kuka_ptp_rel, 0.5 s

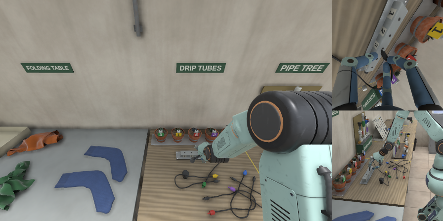R joints 1 26 125 0 -20 0, 537 -7 916, 65 -1 -76, 76 -1 65, 18, tips 0 -34 147, 9 2 146, -8 2 145. Torso joints 282. Base. Camera 60 210 1550, 82 0 -58, 0 -100 0

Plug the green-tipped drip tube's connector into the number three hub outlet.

PTP_REL {A1 -0.01, A2 1.45, A3 -6.11, A4 0.41, A5 9.41, A6 -0.46}
GRIP(3.2)
